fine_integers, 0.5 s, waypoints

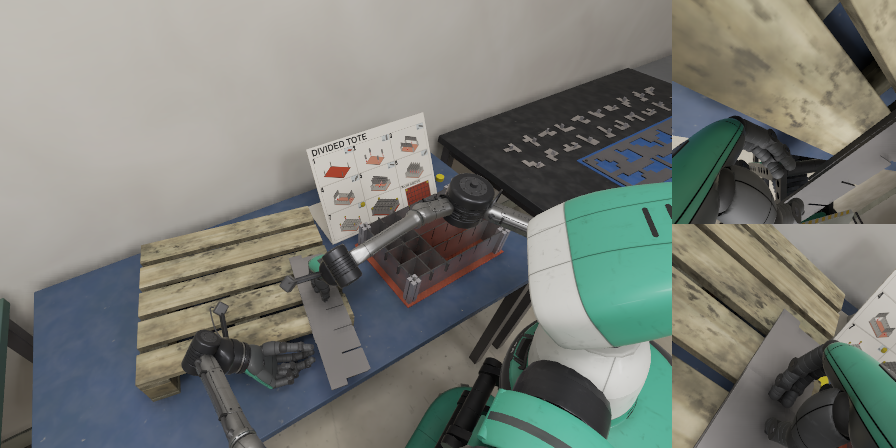R 550 95 123, -7 4 -100, 86 -50 -8, 16, tips 15 30 125, 24 61 126, 7 61 126, -10 40 66, -21 39 60. L 481 223 106, -66 -75 0, 0 -1 100, 27, tips 14 -26 124, 24 -68 125, 6 -68 125, -10 -40 66, -21 -39 59. Base. Camera 216 446 858, 44 -54 -72, -78 -63 -1
54951,9454,12252,-26615,-15354,623,1568,1483,3016,12506,2392,6062,12556,682,6107,12552,-982,4005,6606,-2115,3887,5970,48089,22286,10573,15034,-5592,-5662,2708,1445,-2560,12404,2350,-6773,12505,588,-6764,12474,-1001,-4004,6578,-2102,-3870,5934,0,0,0

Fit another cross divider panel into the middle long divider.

54902,9482,11889,-26638,-15384,664,1500,1466,3189,12443,2364,6128,12527,664,6057,12512,-988,4006,6584,-2087,3883,5973,46256,18644,10520,15029,-5590,-5663,1546,1531,-3564,12204,2352,-6276,12410,587,-6264,12379,-1001,-4004,6478,-2102,-3970,5834,7,19,3
